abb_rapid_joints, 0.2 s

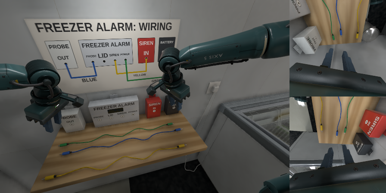R joints 129 37 -126 107 -78 84 -51, 457 -233 197, 11 -30 -95, 94 34 0, 28. L joints 118 40 -117 105 -85 90 -51, 469 240 180, 10 30 -95, -94 34 1, 29. Torso joints 398. Base. Camera 116 -20 495, 81 -19 -56, -22 -97 0
T_ROB_R: MoveAbsJ [128.9,36.6,-126.3,107.1,-78.0,83.8,-50.7], vmax, fine, tool0;
T_ROB_R: g_MoveTo 28.3;
T_ROB_L: MoveAbsJ [118.5,40.1,-116.8,104.6,-85.0,89.6,-51.2], vmax, fine, tool0;
T_ROB_L: g_MoveTo 28.5;
Set_torso [397.7];
Set_base [0.0,0.0,0.0];

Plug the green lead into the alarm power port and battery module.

T_ROB_R: MoveAbsJ [122.8,34.3,-125.8,101.6,-81.4,85.2,-43.6], vmax, fine, tool0;
T_ROB_L: MoveAbsJ [116.3,38.8,-119.3,100.8,-86.4,90.1,-44.8], vmax, fine, tool0;
